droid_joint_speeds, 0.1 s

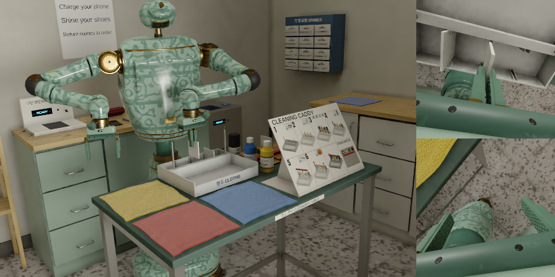R joints 13 81 -44 140 72 -87 104, 273 -333 114, 16 -4 -99, -29 -96 0, 110. L joints 75 20 -97 112 100 -102 142, 340 36 127, 1 1 -100, 27 -96 0, 4. Torso joints 412. Base. Camera 1879 -486 610, -90 35 -27, 37 93 -5

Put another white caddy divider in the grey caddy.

[0.00, 0.00, 0.00, 0.00, 0.00, 0.01, -0.01, 0.00, -0.04, -0.04, -0.01, -0.07, -0.04, 0.02, -0.03, 1.00, 0.000, 0.000, 0.000, 0.00]
